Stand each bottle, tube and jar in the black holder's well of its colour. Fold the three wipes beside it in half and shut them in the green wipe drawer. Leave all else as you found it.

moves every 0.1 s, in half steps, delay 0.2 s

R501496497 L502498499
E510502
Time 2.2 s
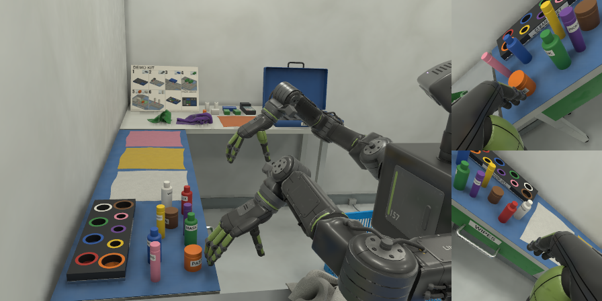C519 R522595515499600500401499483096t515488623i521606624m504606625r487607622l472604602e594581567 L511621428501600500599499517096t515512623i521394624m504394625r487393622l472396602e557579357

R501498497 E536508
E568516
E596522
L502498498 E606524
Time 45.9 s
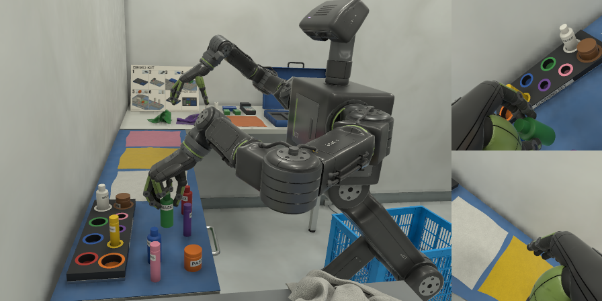C519 R471565577499600500401499483096t515488623i521606624m504606625r487607622l472604602e544551629 L467602450501600500599499517025t515475624i524436626m506434625r490458556l478458551e528557384

L422498522
L424498522
L425498520
L430498517
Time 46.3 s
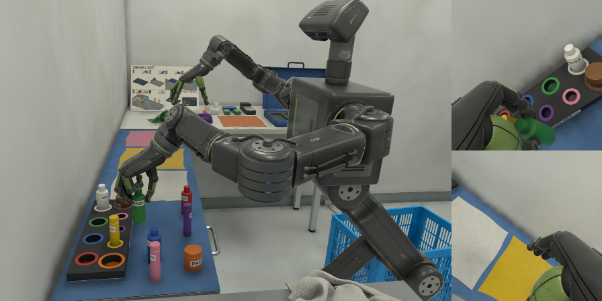C519 R471565577499600500401499483096t515488623i521606624m504606625r487607622l472604602e544551629 L449602454501600500599499517025t515475624i524436626m506434625r490457556l478458551e520557393

L436498517
L441498514
L447498513
L456502512
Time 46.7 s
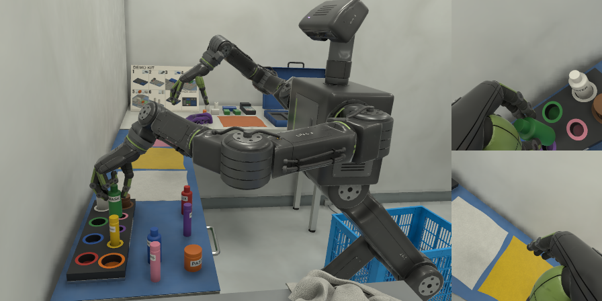C519 R471565577499600500401499483096t515488623i521606624m504606625r487607622l472604602e544551629 L434602458501600500599499517025t515475624i524436626m506434625r490457556l478458551e512556404

L467510508
L476516504t503487497
L487518501
L498514501
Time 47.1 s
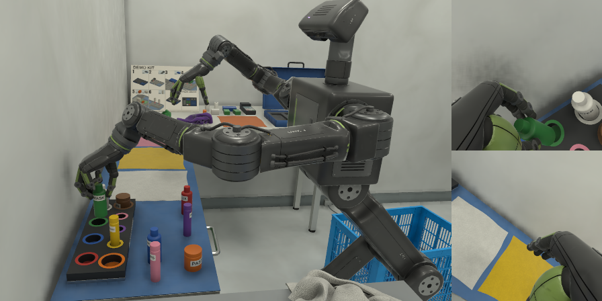C519 R471565577499600500401499483096t515488623i521606624m504606625r487607622l472604602e544551629 L425604461500600500599500517025t515475624i524436626m506434625r490457556l478458551e508556413

L502506499
hold
hold
L500500500
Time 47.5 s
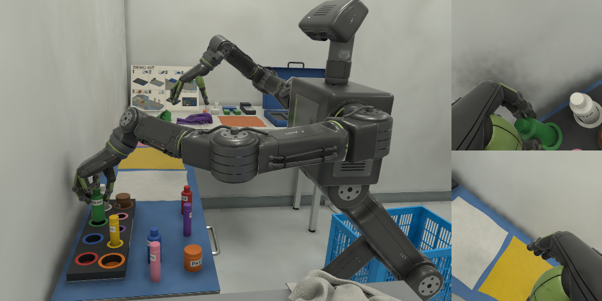C519 R471565577499600500401499483096t515488623i521606624m504606625r487607622l472604602e544551629 L423607461500600500599500517025t516475624i524436626m506434625r490457556l478458551e507558415

L500504500
L500510498
L502512499
L502512499
L502512499
